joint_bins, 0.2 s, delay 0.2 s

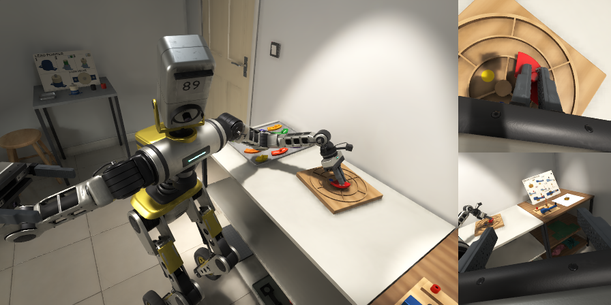R joints 128 130 -60 113 -25 85 -27, 162 -398 451, 73 68 -7, 68 -73 3, 110. L joints -6 53 30 98 -120 74 -10, 441 537 77, 63 1 -78, 2 -100 0, 11. Torso joints 319. Base. Camera 639 -448 786, -55 63 -55, 74 67 3

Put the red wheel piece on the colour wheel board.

128 128 128 128 128 128 128 255 126 127 130 126 128 126 126 0 128 128 128 128
